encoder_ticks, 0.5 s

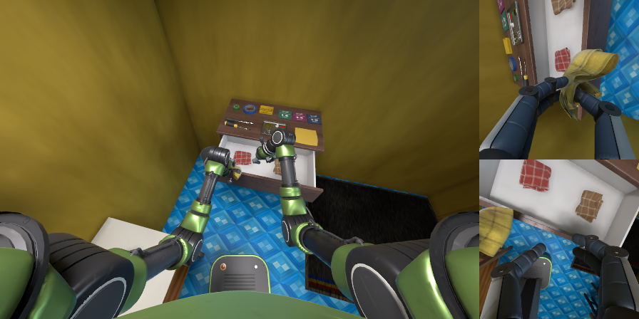R joints -5 18 100 34 -106 88, 599 -130 348, 29 -10 -95, 23 -96 17, 40, tips 0 -29 146, 12 28 146, -12 28 146. L joints -18 11 100 0 -106 -5, 600 44 311, 65 -27 -71, -65 28 -70, 0, tips 0 18 144, 12 5 144, -12 4 144. Torso joints 831. Base. Head 0 54. Camera 106 2 1046, 58 0 -81, 0 -100 0
1987,2249,3188,2429,838,3051,40,0,-29,146,12,28,146,-12,28,146,1842,2172,3190,2049,837,1990,0,0,18,144,12,5,144,-12,4,144,831,0,0,2048,2048,2666

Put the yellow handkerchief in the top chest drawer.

1986,2245,3196,2429,836,3053,40,0,-30,145,12,29,146,-12,28,146,1841,2168,3197,2048,835,1991,0,0,7,140,12,11,141,-12,9,141,831,109,-19,1943,2047,2667
